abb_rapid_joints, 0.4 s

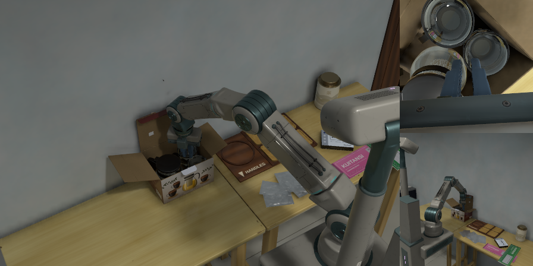R joints -22 53 -6 73 0 54 62, 663 184 878, 2 -9 -100, -68 -73 5, 13. Torso joints 527. Base. Camera -489 733 2214, 64 -33 -70, -49 -87 -3
MoveAbsJ [-22.4,53.1,-6.3,73.2,-0.2,54.2,61.5], vmax, fine, tool0;
g_MoveTo 12.8;
Set_torso [526.9];
Set_base [0.0,0.0,0.0];

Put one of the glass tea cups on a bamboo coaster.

MoveAbsJ [-22.5,55.1,-6.7,72.5,0.4,53.0,63.3], vmax, fine, tool0;
g_MoveTo 13.2;
Set_base [-0.1,0.0,0.0];
